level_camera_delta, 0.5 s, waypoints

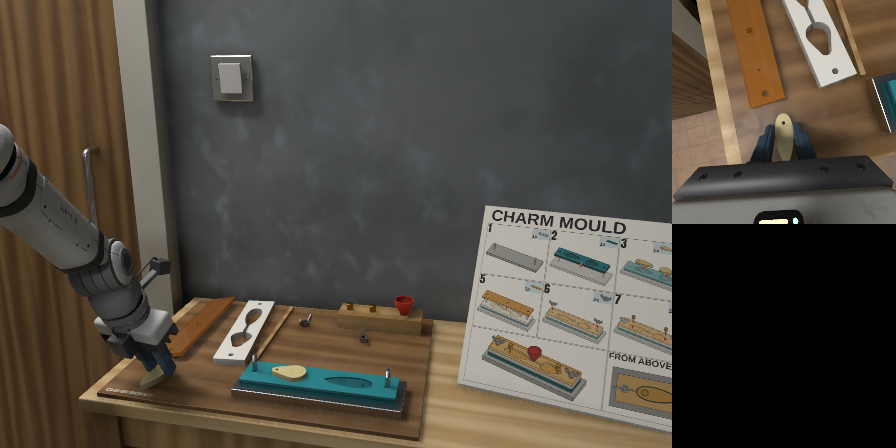R -290 469 799, 16 91 39, 93 0 -38, 27. Base. Camera 498, 0 28 96, 100 0 0

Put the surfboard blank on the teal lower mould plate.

R506482499499501500491 B500500500
